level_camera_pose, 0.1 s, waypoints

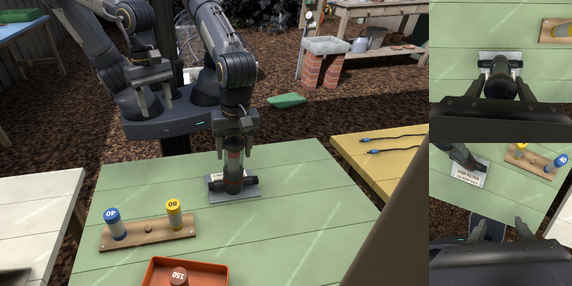R -164 327 606, 9 99 -12, -81 0 -59, 60. L 41 417 516, 0 100 0, -100 0 -9, 63. Base. Camera 559, -1 60 80, 100 2 0
R459582402509599488419500441060 L510604379500600500400500491063 B500500500

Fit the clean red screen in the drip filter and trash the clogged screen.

R459582402509599487420500441060 L510604379500600500400500492023 B500501500
